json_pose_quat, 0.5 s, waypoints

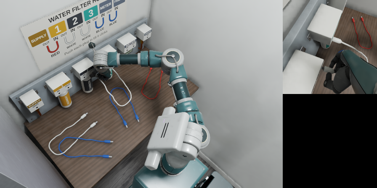R 667 -150 958, 36 45 -82, -5 -87 -50, 5, tips 18 32 106, 18 61 108, 6 44 74, -10 40 66, -21 39 59. Base. Camera 29 258 1916, 34 -45 -83, -71 -70 9
{"arm": {"position": [0.667, -0.150, 0.958], "rotation": [0.249, -0.950, 0.071, -0.173], "gripper": 0.005, "thumb": [0.018, 0.032, 0.106], "index": [0.018, 0.061, 0.108], "middle": [0.006, 0.044, 0.074], "ring": [-0.010, 0.040, 0.066], "little": [-0.021, 0.039, 0.059]}, "base": [0.000, 0.000, 0.000]}

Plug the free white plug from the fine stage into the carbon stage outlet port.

{"arm": {"position": [0.667, -0.150, 0.957], "gripper": 0.000, "thumb": [0.019, 0.044, 0.099], "index": [0.021, 0.047, 0.100], "middle": [0.006, 0.044, 0.071], "ring": [-0.010, 0.040, 0.064], "little": [-0.021, 0.039, 0.057]}}
